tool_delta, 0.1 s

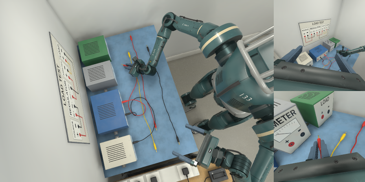R -129 1228 528, -73 57 39, 45 -3 89, 11. L 135 795 30, -85 30 43, 50 18 85, 110. Base. Camera 1291, -5 96 28, 100 5 0

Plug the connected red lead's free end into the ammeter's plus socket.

R497488489514501490489 L500500500
